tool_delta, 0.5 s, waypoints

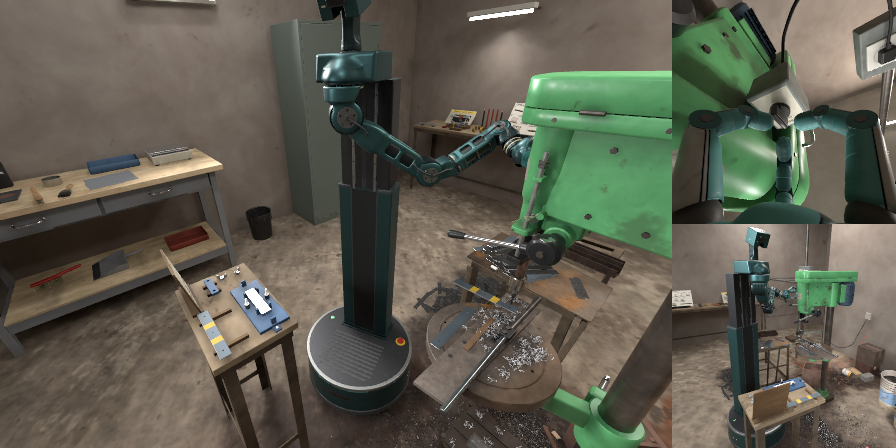R 624 233 802, 47 -26 -85, 32 -84 43, 27, tips 0 -22 136, 19 11 136, -19 11 136. Base. Camera 1503, -2 47 88, 100 4 0

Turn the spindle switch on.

R485499499498491501501t500500501i499500499m501500500 B500500500
